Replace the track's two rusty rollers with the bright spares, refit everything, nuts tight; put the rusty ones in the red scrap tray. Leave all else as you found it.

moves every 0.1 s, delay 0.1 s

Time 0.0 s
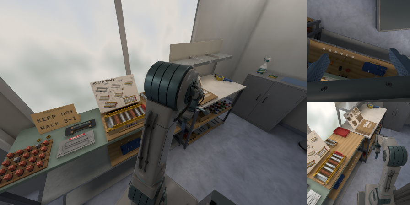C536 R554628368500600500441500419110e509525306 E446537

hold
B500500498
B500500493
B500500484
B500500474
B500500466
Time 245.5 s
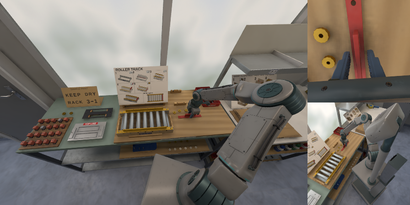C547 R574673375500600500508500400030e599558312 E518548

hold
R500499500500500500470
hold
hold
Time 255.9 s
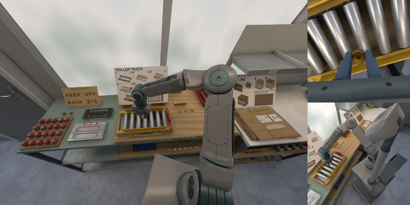C547 R474648351500600500600500502023e552558333 E518548

R437499470500443501500e453525516
R442499472500446501500e454525512
R452500476500453501500
R463500482500461500500
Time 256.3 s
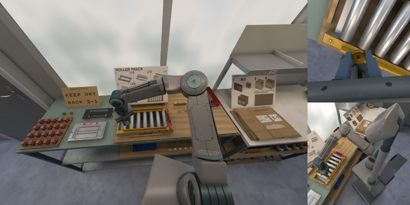C547 R450647339500600500570500572023e533568338 E518548

R474500488500473500500
R482499491500484501500
R491499495500493501500
R497499498
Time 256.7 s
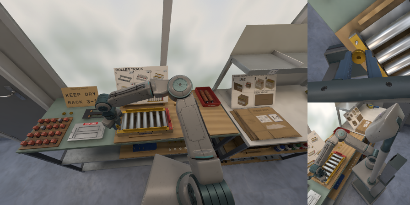C547 R440647334500600500542500591023e526571338 E518548

R500500500
hold
hold
R501508500
R501516500
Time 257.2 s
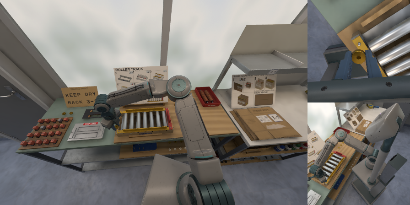C547 R440647334500600500541500591023e526571338 E518548

R500521500
R499519500
R500516500
R501512501500500500500e499509504
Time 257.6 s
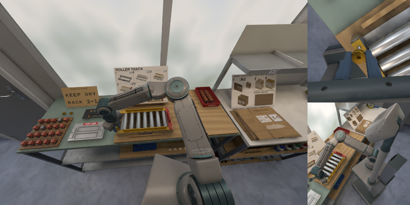C547 R440654334500600500541500591023e525574339 E518548

R501509501
R500507500
R500506500
R500505500
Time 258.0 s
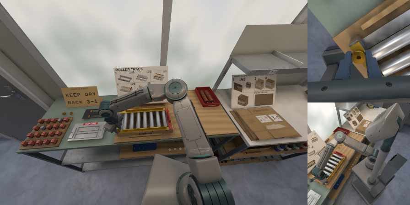C547 R440659335500600500541500591023e524577340 E518548

R501506500
R500506499
hold
hold
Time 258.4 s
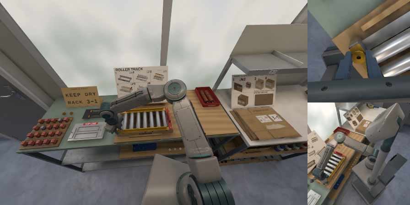C547 R440661335500600500541500591023e524578341 E518548

R500501500500513500500
R500501500500528500500
R500502500500544500500e497491495
R500502500500554500500
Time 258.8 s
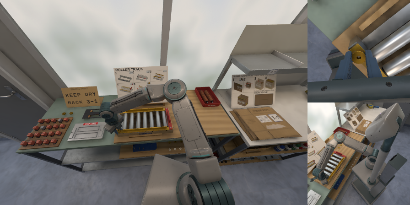C547 R440661335500600500562500578023e523575339 E518548

R500502500500560500500
R500501500500561499500e494484491
R500501500500560499500
R500501500500560500500
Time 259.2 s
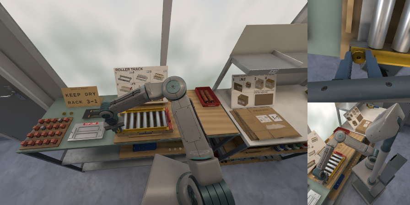C547 R440661335500600500600500509023e521569336 E518548

R500501500500561500500
R500501500500561499500e492485488
R500501500500560499500
R501501500500560500500
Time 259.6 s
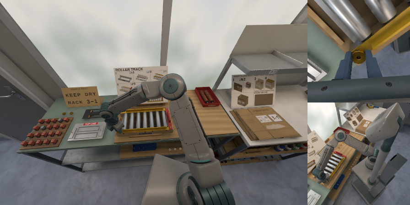C547 R439661335500600500580500440023e518564332 E518548

R501501501500560499500
R501501501500561499500e489487486
R501501501500561499500
R500501500500560499500
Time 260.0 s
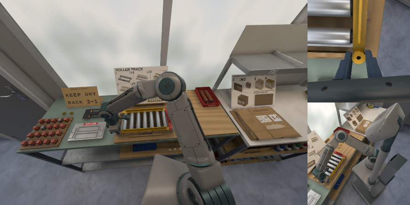C547 R440661335500600500498500400023e514557325 E518548

R500501501500560499500
R500501501500560499500
R501501501501561500500e489490484
R501501501501561500500
